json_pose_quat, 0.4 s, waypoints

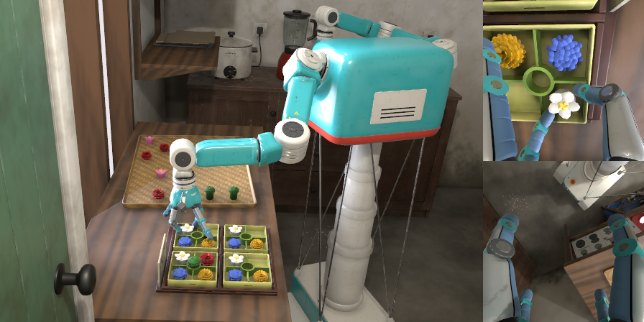R 353 21 280, 0 0 -100, 0 100 0, 126, tips 0 -73 123, 72 0 123, 0 72 123, -72 0 123. L -226 698 35, -8 -4 -100, -44 90 0, 37, tips 0 25 123, 93 0 112, 0 -26 123, -93 0 112. Base. Camera -1352 978 792, 84 -32 -43, -33 -94 5
{"right": {"position": [0.353, 0.021, 0.280], "rotation": [0.001, 0.000, -1.000, 0.000], "gripper": 0.126, "thumb": [0.000, -0.073, 0.123], "index": [0.072, 0.000, 0.123], "middle": [0.000, 0.072, 0.123], "ring": [-0.072, 0.000, 0.123]}, "left": {"position": [-0.226, 0.698, 0.035], "rotation": [0.043, 0.227, -0.973, 0.010], "gripper": 0.037, "thumb": [0.000, 0.025, 0.123], "index": [0.093, 0.000, 0.112], "middle": [0.000, -0.026, 0.123], "ring": [-0.093, 0.000, 0.112]}, "base": [0.000, 0.000, 0.000]}

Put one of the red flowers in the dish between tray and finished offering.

{"left": {"position": [-0.209, 0.701, 0.066], "rotation": [0.040, 0.194, -0.980, 0.009], "index": [0.096, 0.000, 0.109], "ring": [-0.096, 0.000, 0.109]}}
